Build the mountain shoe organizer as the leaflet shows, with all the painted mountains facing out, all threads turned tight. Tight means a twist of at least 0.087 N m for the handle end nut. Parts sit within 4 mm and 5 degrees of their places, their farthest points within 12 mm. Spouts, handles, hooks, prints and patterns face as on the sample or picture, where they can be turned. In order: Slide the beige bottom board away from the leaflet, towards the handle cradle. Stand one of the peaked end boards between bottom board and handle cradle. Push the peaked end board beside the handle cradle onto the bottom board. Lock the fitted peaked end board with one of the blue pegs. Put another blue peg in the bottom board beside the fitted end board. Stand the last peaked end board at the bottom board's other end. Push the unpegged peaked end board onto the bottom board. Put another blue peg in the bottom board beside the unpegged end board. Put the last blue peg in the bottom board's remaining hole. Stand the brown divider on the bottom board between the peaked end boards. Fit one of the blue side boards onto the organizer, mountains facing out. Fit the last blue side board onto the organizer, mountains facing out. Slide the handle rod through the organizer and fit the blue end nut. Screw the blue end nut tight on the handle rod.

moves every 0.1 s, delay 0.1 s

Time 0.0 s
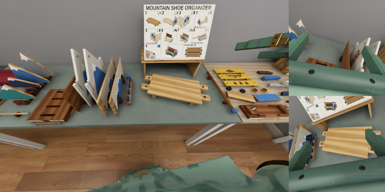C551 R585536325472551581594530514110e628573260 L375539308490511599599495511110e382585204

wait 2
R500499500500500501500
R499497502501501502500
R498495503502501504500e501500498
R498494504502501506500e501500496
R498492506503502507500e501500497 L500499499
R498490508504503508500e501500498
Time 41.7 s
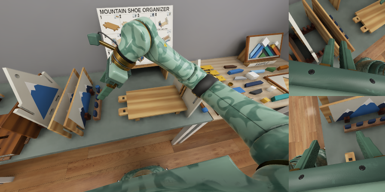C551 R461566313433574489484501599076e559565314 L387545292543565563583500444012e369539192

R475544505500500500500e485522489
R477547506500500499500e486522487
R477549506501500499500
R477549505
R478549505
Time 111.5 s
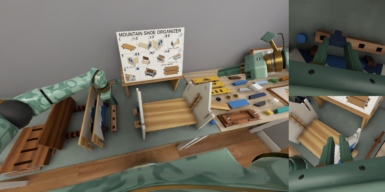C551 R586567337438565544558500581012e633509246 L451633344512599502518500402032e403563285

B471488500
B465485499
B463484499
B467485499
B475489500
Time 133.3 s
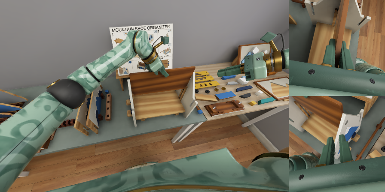C551 R586567337438565544558500581012e633509246 L531584350563577510517500401009e444555297

L499533500
L500533500
L500533500
L499532500e505519493
L499530500
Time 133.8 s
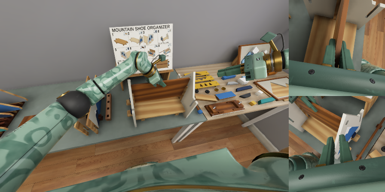C551 R586567337438565545558500581012e633509246 L531603350563577510516499401009e445565294

L499522501
L499514501
L499508501
L499506501
hold
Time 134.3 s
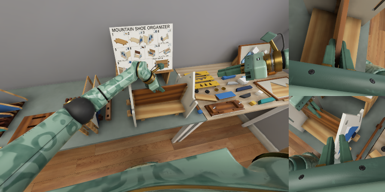C551 R586567337438564545558500581012e633509246 L531612350563577510516499401009e447571292

hold
hold
L500499501500500500531
hold
hold
hold
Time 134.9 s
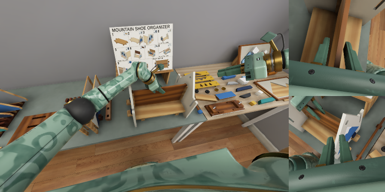C551 R586567337438564545558500581012e633509246 L531613350562577510516500401040e448571292

hold
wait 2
L498488499
L495475499
L493465501500499500500
L491459505500496500500
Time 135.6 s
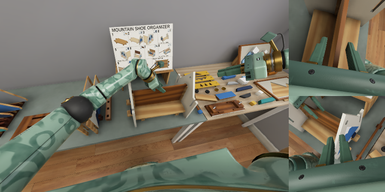C551 R586567337438564544558500581012e633509246 L530608350562577510516500401040e446569293

L489457513499491501500
L485459521498487501500
L478466522498484501500
L470475518498483501500
L458485511498482502500e472498499
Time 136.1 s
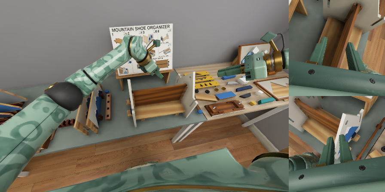C551 R586567337438564544558500581012e633509246 L522586359558579520535498406040e440557297

L449494504498482502500
L446499501497482501500
L445500500497482502500
L445501499498482502500
L444502499498482502500
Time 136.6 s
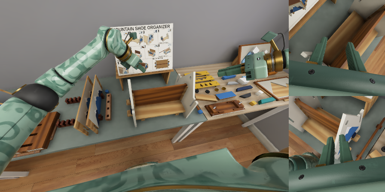C551 R586567337438564544558500581012e633509245 L495582362546581535565496424040e421557294

L444502499497482502500e468502485
L444501498497482502500e470501484
L445502498498482502500e471499484
L446504498498482502500e474499484
L448510496497482502500
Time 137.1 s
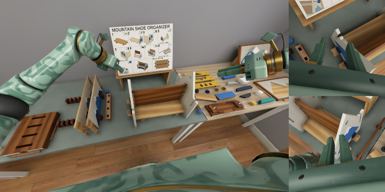C551 R586567337438564544558500581012e633509246 L464582362529584546588496452040e402558286

L452517493497482502500
L457526490498482502500e478503480
L460533487498482502500e480506479
L462536485497482502500e482506480
L463538485497482502500e485505482
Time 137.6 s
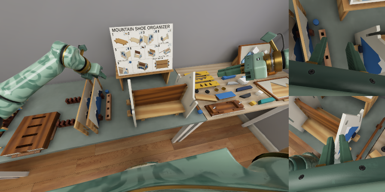C551 R586567337438564544558500581012e633509246 L438594358509587549599498485040e389560275

L464537486498482502500e488507482
L468534486498484501500e489503485
L476525489498488501500e492501490
L485515493499492501500e496502494
L493507497
